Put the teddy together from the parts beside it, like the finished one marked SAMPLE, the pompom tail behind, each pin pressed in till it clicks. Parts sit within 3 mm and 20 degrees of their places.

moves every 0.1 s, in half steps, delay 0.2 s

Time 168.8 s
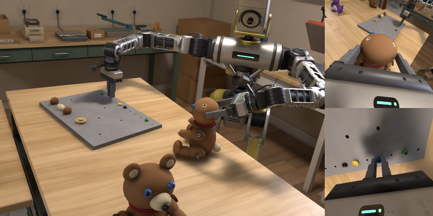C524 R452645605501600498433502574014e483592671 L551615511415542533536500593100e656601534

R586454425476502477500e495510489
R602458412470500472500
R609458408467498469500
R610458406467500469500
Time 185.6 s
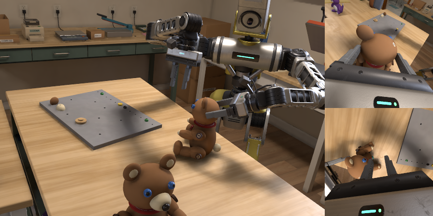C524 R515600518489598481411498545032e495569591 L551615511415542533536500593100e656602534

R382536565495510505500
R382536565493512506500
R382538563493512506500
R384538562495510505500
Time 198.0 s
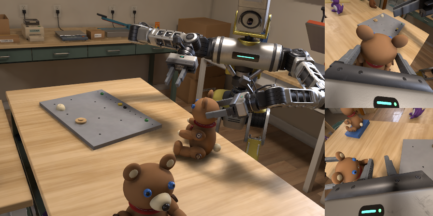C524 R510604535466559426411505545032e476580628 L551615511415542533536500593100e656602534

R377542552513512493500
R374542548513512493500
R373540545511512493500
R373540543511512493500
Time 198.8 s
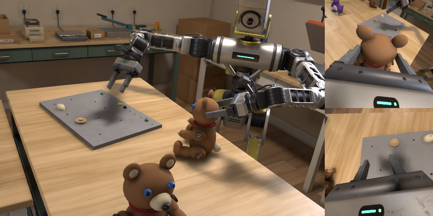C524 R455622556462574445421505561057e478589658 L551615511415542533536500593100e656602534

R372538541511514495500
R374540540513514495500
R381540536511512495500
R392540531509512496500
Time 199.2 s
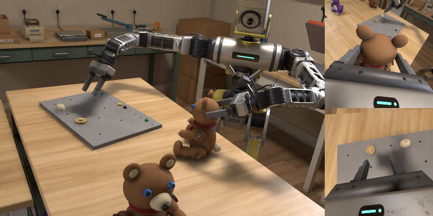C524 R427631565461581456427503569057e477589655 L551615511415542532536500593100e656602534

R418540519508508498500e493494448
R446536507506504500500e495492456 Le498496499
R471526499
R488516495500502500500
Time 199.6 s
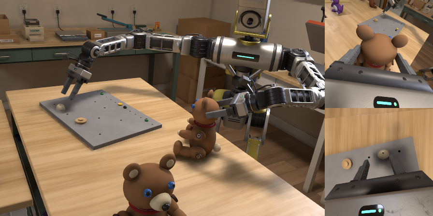C524 R406640572461585464432500574057e475588644 L551615511415542533536500593100e656601534

R499510496
R500504498
hold
hold
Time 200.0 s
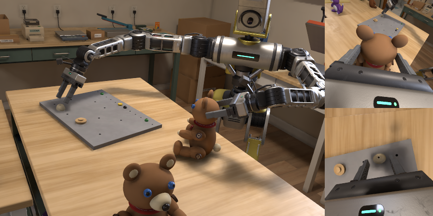C524 R404643571461585465433500574057e475588642 L551615511415542533536500593099e656601534

hold
R497512497
R494526491
R491534490
R491534490
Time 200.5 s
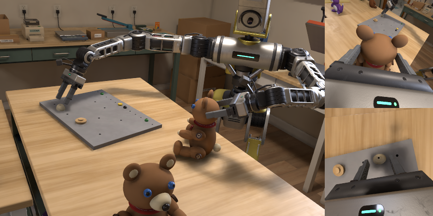C524 R403645570461585465433500574057e475589640 L551615511415542533536500593099e656601534

R492526494
R495514495
R498506499
hold
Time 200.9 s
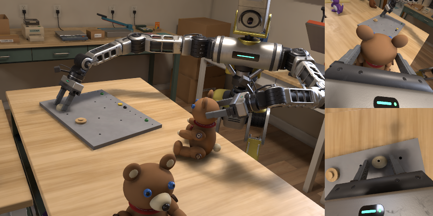C524 R402651569461585465433500574057e475590636 L551615511415542533536500593099e656601534

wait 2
R500502500500500500460
R500502500500500500460
R500502500500498500460
R500502500502498500490
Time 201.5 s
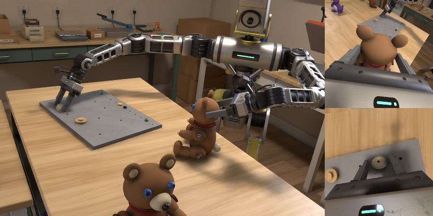C524 R402651569460585464433500574044e475590636 L551615511415542533536500593099e656601534

R500502500502500500490
R500502500500500500490
hold
hold
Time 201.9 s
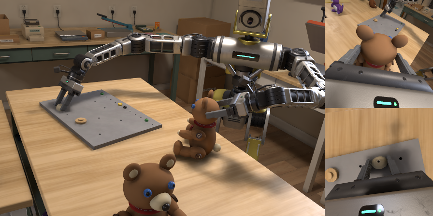C524 R402651569461585464433500574044e475590636 L551615511415542533536500593099e656601534

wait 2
R500496500
R500490500
R500478500
R502468501
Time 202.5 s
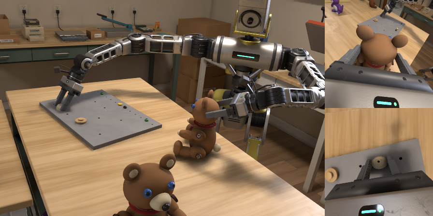C524 R402650569461585464433500574044e475590637 L551615511415542533536500593099e656601534

R516460506
R534458514
R562466524
R587478534
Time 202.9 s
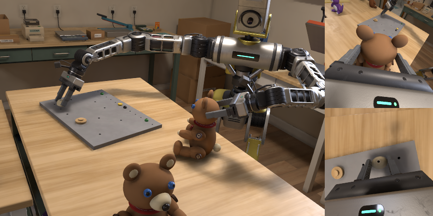C524 R406642570461585464433500574044e475588643 L551615511415542533536500593099e656601534

R607486541e523516597
R618490544e530522594
R623494547e532524585
R623496545e533516574
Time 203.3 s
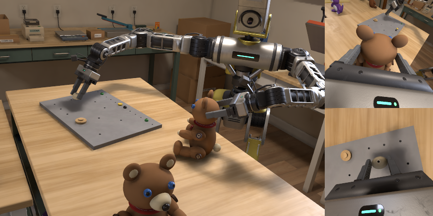C524 R424638577460584464433500574044e480591663 L551615511415542533536500593099e656602534

R609500540e532514560
R588506531
R556516519
R529524507
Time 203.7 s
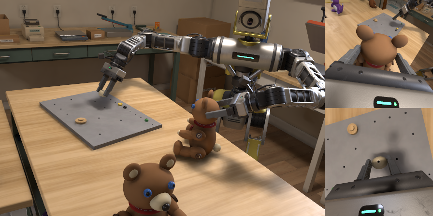C524 R451637586460584464433500574044e487594677 L551615511415542533536500593099e656601534

R508522498
R499516496500500500500
R498510499
hold
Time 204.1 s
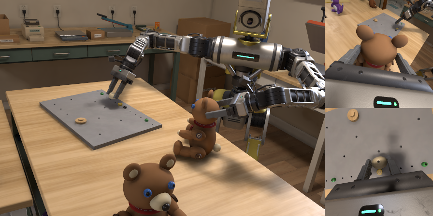C524 R454641587461585464433500574044e487594678 L551615511415542533536500593099e656601534

hold
hold
hold
R489500490
R479502483498500499500
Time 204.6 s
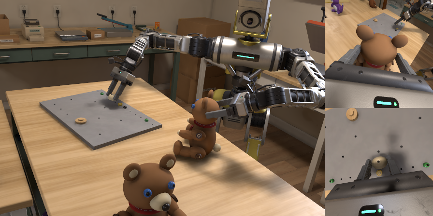C524 R454642587460585464433500574044e487594678 L551615511415542533536500593099e656601534

R470508472
R467512469496502499500
R476516477
R487520489
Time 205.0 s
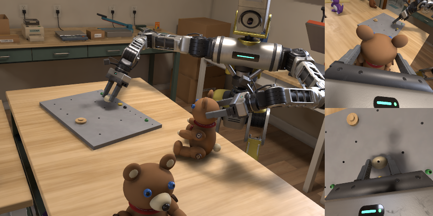C524 R448644582461584463433502574044e484593673 L551615511415542533536500593099e656601534

R495520495
R498518499
R500516502
R500516500
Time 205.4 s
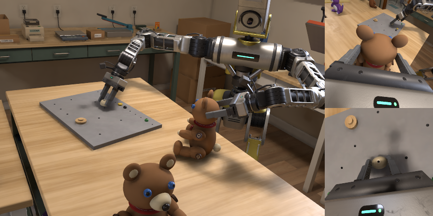C524 R446648580461584462433502575044e483592671 L551615511415542533536500593099e656601534

R500514500
R500510500
hold
hold
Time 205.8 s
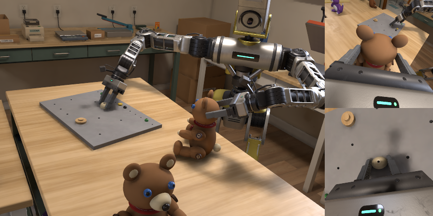C524 R446651580461584462433502575044e483592670 L551615511415542533536500593099e656601534

hold
R500500500500500500513
hold
hold
hold
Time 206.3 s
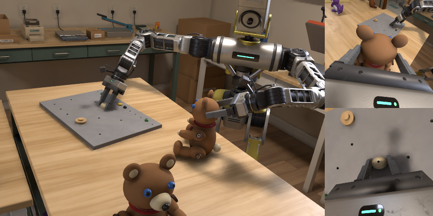C524 R446651580461584462433502575057e483592670 L551615511415542533536500593099e656601534

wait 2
R503496503
R507490504500500498500
R519478510504500493500
R530468513511504487500e500506500
R551464514520510474500e491504480
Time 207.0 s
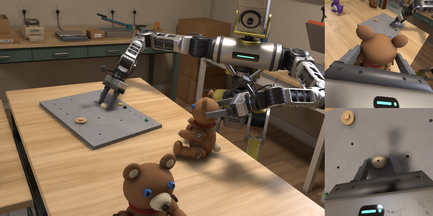C524 R448648582463585463434503575057e484592672 L551615511415542533536500593099e656601534

R571464513531514461469
R577470509538516455500
R574480508539516457500
R555496505529512468500
